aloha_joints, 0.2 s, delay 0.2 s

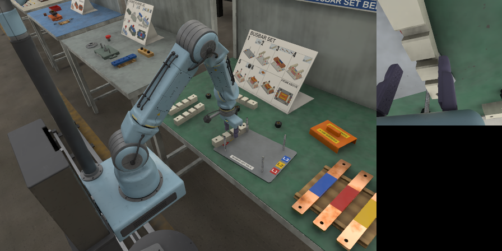R joints 17 40 20 119 -37 31 25, 502 -9 48, 0 0 -100, 13 99 0, 50. Torso joints 564. Camera -119 -666 824, 42 65 -63, 78 -62 -12
[0.293, 0.691, 0.356, 2.073, -0.646, 0.537, 0.439, 0.70, 0.564]

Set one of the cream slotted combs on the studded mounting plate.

[0.261, 0.741, 0.310, 2.075, -0.660, 0.468, 0.484, 0.70, 0.564]
